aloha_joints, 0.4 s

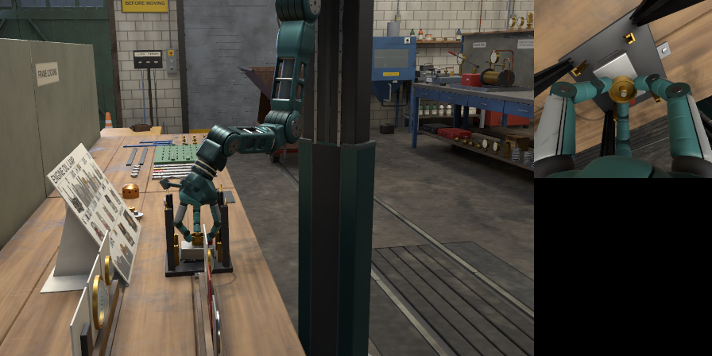R joints -7 7 90 -16 -61 -165, 483 4 74, -3 -11 -99, -99 14 2, 33, tips 0 -25 150, 22 13 151, -21 12 151. Torso joints 826. Base. Camera 1306 969 517, -73 -65 -23, -66 75 -1
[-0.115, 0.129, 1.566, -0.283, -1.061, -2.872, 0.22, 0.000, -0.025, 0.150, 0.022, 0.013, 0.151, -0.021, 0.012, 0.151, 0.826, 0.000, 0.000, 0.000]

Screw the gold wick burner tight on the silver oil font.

[-0.089, 0.158, 1.525, -0.235, -1.076, -2.903, 0.12, 0.000, -0.011, 0.144, 0.000, 0.000, 0.139, -0.001, 0.001, 0.140, 0.826, 0.000, 0.000, 0.000]
